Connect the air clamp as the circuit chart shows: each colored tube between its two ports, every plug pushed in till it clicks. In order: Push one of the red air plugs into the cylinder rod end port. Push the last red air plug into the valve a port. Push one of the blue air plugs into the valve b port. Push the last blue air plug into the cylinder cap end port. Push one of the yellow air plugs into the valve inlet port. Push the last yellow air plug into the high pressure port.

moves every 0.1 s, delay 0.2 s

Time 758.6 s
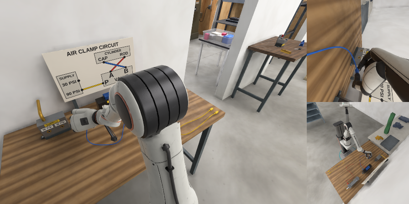C539 R410649399467557575408500460001t525550654i526580656m509564591r486561581l469559573e499539300

R545499532500498499500
R545500531500497499500t501507497
R545499531500497500500r499501500
R545499532499498500500
R545499532500498499500
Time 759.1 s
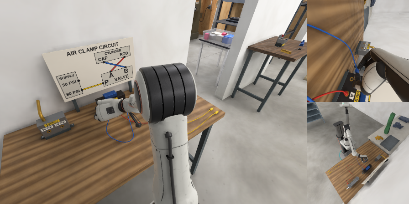C539 R434649415462557573411500454001t524550654i526580657m509564589r486561579l468559572e505542309

R544499531500497499500
R545499531500497500500
R545499531500498500500
R545499531500498500500
R544499531500498499500
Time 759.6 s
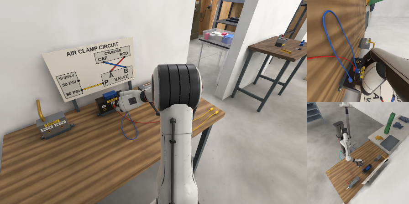C539 R461648433457557570414500448001t524550654i526580657m509564589r485561580l468559572e513548322

R544499531500498499500
R542499530500498500500
R538499528500498500500
R533499526501498500500
R526498526
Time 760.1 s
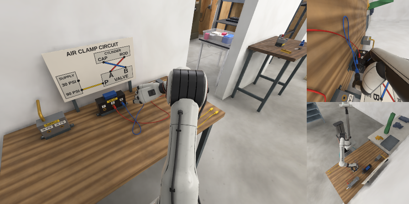C539 R481648447454558567417499444001t524550654i526580657m509564589r485561580l468559572e522559335

R518498524501500500500
R509498521
R502499517
R498499512t501506498i501494497
R496498507t501507498i501493497
